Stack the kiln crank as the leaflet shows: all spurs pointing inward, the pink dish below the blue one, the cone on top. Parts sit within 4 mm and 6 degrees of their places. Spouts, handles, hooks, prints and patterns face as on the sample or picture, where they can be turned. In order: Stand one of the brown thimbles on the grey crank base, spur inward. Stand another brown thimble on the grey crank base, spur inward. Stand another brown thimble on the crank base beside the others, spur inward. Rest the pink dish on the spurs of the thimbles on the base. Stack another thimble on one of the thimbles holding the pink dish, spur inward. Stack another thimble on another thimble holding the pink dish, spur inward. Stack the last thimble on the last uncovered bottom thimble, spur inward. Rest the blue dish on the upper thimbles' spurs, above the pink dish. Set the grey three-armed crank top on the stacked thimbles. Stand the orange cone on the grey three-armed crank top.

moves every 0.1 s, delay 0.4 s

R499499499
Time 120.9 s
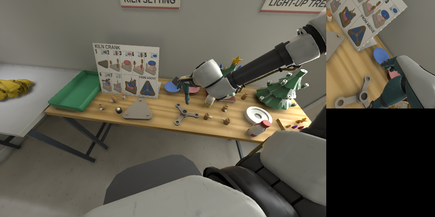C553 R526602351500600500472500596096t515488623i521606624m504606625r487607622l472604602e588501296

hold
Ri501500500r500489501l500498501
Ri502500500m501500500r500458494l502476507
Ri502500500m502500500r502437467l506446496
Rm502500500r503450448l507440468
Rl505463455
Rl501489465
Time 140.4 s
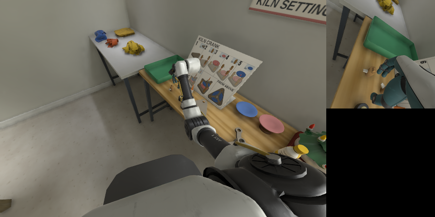C553 R523624400500600499467501594047t515516624i524578626m506578625r490540566l479539559e537608304

hold
R500500499
hold
hold
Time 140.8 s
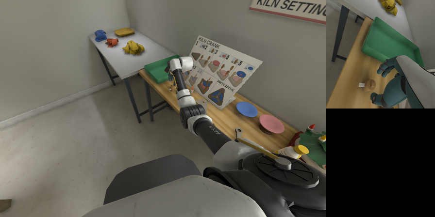C553 R518631411500600499465501594047t515516624i524578626m506578625r490540566l479539559e532597312

R499505499i500499500
R499511499t500505500i500497500m500497500r500500499
R499516498t500504500i500496500m500496500r500501500
R499515499t500506500r500500499
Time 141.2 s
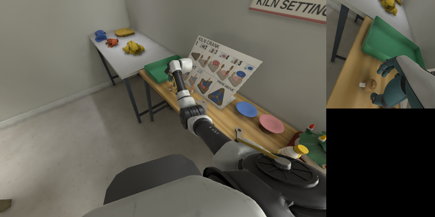C553 R518632412500600500465500594047t515516624i524578626m506578625r490540566l479539559e531597312

R499515499i500495500m500496500r500500501
R499511499t500510500i500494500m500490500
R499506498t500505500i500494500m500495500
Ri500494500m500495500
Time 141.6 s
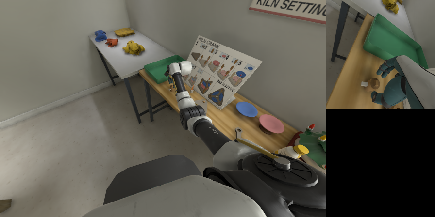C553 R518637412500600499465501594041t515519624i524575626m506575625r490540566l479539559e532598311

Ri500499500m500499500
Rt500509498i499496499m500495499r500500498l500500499
Rt501517495i499493498m500493497r500500497l500500497
R499497499t502521494i499490497m500491496r500500497
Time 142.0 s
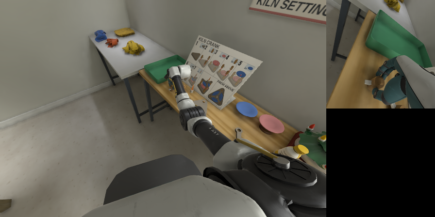C553 R518642412500600499465500594027t515526624i524568626m506568625r490540566l479539559e531599311

R499489499t502519494r500500497l501500497
R500479499t502519494i498489497m499490497r500500497
R500468499r500500497l501501498
R503464496m499491497r500500497l500500498
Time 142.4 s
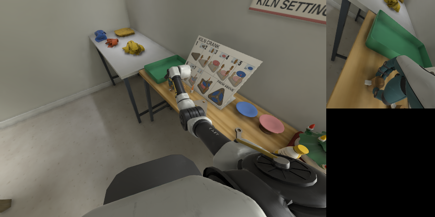C553 R518642412500600500465500594023t515529624i524567626m506565625r490540564l479539558e531599311

R516469487t502518495i499490497l500500498
R532479477t502517495m500492497r500501497l500500498
R543489471t502516495i499491497m500493497l500501498
R546493469500500500500t501515496i499492498
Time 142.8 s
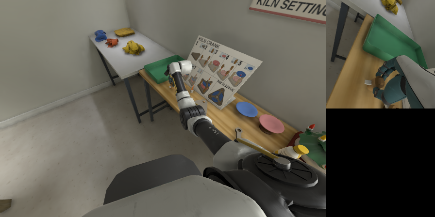C553 R518633412500600500465500594022t515529624i524567625m506565625r490540561l479540555e531598311

R546496468t501514496m500494498r499501499l500501499
R545496468r499501499l500501499
R546497469
R546497469
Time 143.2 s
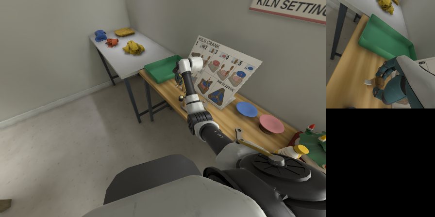C553 R531626403500600500465500594022t515529624i524567625m506564625r490541558l479540552e541603308

R546496469500501500500r500502499
R546496469t501513497
R543498470
R538501473
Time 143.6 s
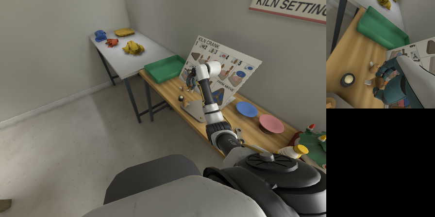C553 R550625391500600500465500594022t515528624i524567625m506565625r490542557l478542551e561610298

R524508482m500495498
R510512491
R501510497
Rt501512497i498493498
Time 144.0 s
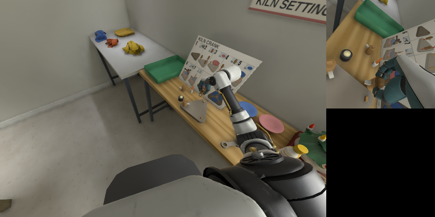C553 R568625379500600501466500594022t515528624i524567625m506564625r490543556l478542551e589605285

hold
R500498500
hold
R500501500
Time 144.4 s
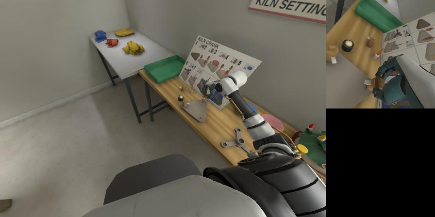C553 R573629376500600500466500594022t515528624i524567625m506564625r490543556l478542551e600599277

R499508500499499500500
R499512500
R499513500
R499511500
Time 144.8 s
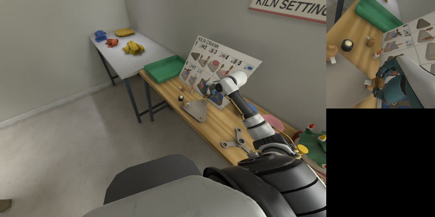C553 R573629376500600500466500594023t515528624i523567625m506564625r490543556l478542551e600599277

R499510499
R499506499
R499502499
hold
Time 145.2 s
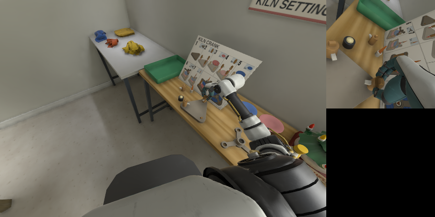C553 R573634376500600499465501594023t515528624i523567625m506564625r490543556l478542551e598601277

hold
Rt500506498i500496499m500498499
Rt500499500i500499500m500499500
Rt500498500i500502500m500502500
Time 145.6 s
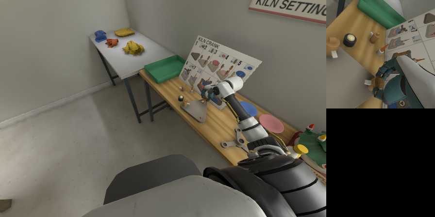C553 R573637376500600499465501594023t515528624i523567625m506564625r490543556l478542551e596603277

Rt500496500i500504500m500504500
Rt500495500i500506500m500508500r500499502l500499501
Rt500495500i500504500r500500504l501497503
Rt500497500r500499504l500498505
Rt500499500r500497504l500499503
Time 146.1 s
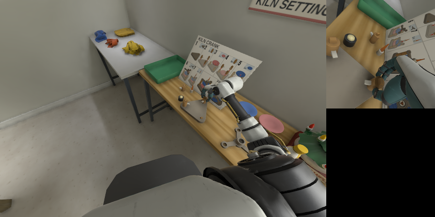C553 R573637376500600499465501594026t515526624i524568625m506566625r490543556l478542551e596603277

R499494500t500494500i500505500m501505500r500497504l500500502
R499485500r500499504l501500502
R498475498r500501503
R495467496r500500502l501500502
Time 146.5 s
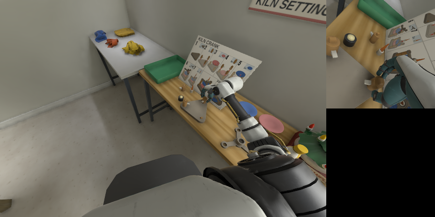C553 R573637376500600499465501594037t515521624i524573625m506573625r490542560l478539555e596603277

R488463490r500500502l500500502
R478460484
R472459478l500500501
R470458476
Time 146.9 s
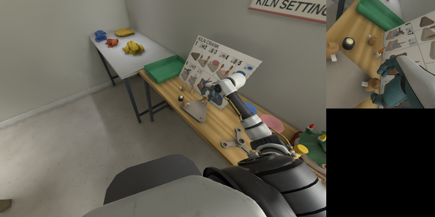C553 R573630376500600499465501594047t515516624i524578625m507578625r490541564l479539557e598601277

R470458476
R469458477
R470459478
R471461480
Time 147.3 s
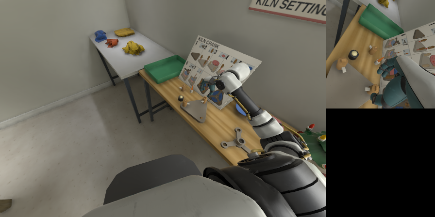C553 R564614369500600500465500594048t515515624i524578625m507578625r490540566l478539559e604594278

R475467483
R481476487
R488485492
hold
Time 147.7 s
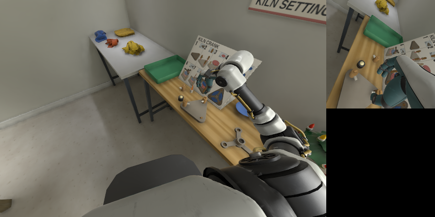C553 R553598360500600500465500594048t515515624i524578625m507578625r490540566l479539559e603591281

R498497499
hold
hold
hold
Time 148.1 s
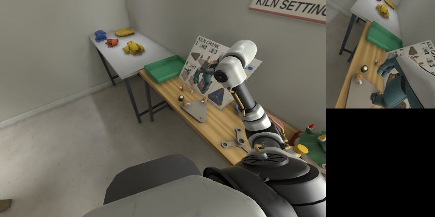C553 R547590355500600500465500594048t515515624i524578625m507578625r490540566l479539559e595596289

hold
R497499500
R496499501
hold
hold
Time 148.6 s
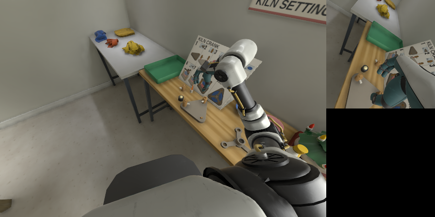C553 R547590355500600499465501594048t515515624i524578625m507578625r490540566l479539559e594596289

hold
hold
B498498498
B496495493
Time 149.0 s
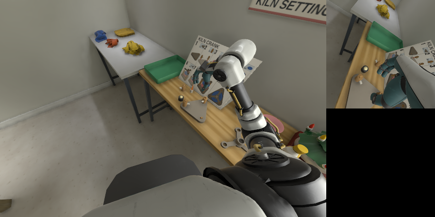C553 R546590355500600499465501594048t515515624i524578625m507578625r490540566l479539559e592598290

B493491487
B489487481
B486483476
B483480471
B480477466
